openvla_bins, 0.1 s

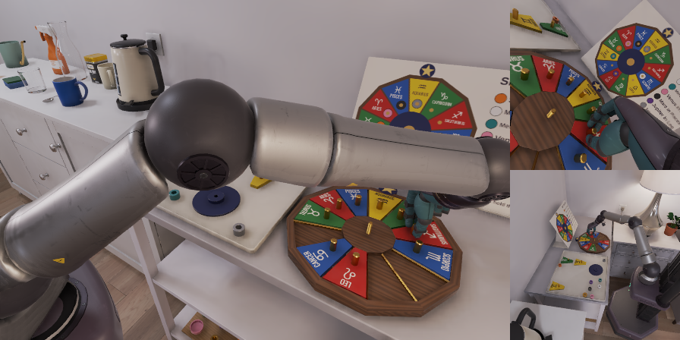R 311 108 578, 7 84 54, 21 -55 81, 11, tips 15 33 125, 24 59 126, 6 59 125, -10 42 59, -22 40 54. Base. Camera 462, -3 -84 -55

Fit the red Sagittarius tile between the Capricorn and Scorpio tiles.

126 123 127 128 128 128 74 128 130 128 128 128 128 128 127 128 128 128 129 128 128 128 128 128 128
